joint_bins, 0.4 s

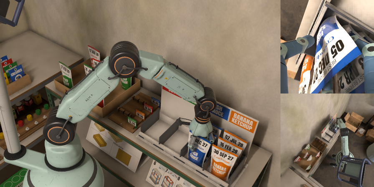R joints 68 35 90 7 54 -50, 188 -508 124, -2 1 -100, 93 -38 -3, 44, tips 0 -33 147, 24 14 147, -25 15 147. Torso joints 284. Base. Camera -719 -572 1146, 72 26 -64, 33 -94 -1

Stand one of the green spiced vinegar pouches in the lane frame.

128 128 128 128 128 128 115 128 127 128 129 129 128 128 128 128 128 128 128 128
